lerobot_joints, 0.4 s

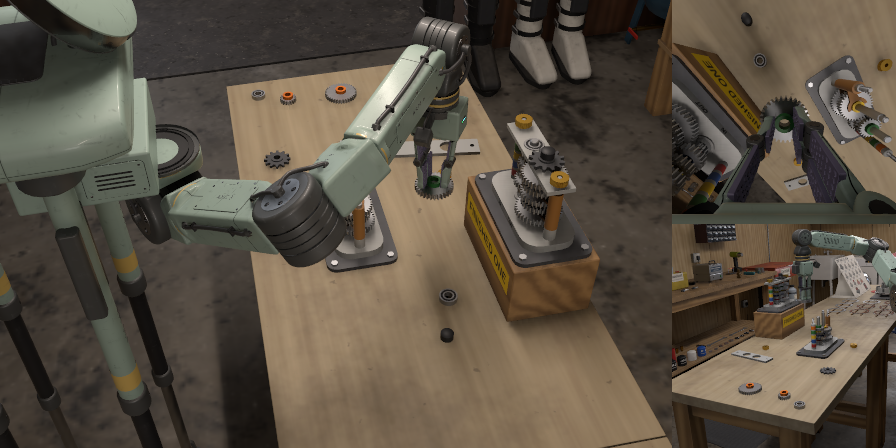R joints 62 114 -72 104 118 -100 -7, 666 -26 195, 1 -1 -100, -83 56 -1, 22. Torso joints 607. Base. Camera 338 -1033 1054, 11 73 -68, 98 -19 -4
{"j1.pos": 61.5, "j2.pos": 114.2, "j3.pos": -72.2, "j4.pos": 104.0, "j5.pos": 117.6, "j6.pos": -100.0, "j7.pos": -7.0, "grip.pos": 18, "t1.pos": 606.8, "forward.pos": 0.0, "left.pos": 0.0, "turn_left.pos": 0.0}

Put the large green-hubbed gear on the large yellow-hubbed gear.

{"j1.pos": 60.2, "j2.pos": 114.6, "j3.pos": -72.1, "j4.pos": 104.6, "j5.pos": 118.5, "j6.pos": -99.4, "j7.pos": -4.9, "grip.pos": 10, "t1.pos": 606.3, "forward.pos": -0.2, "left.pos": 0.1, "turn_left.pos": 0.0}
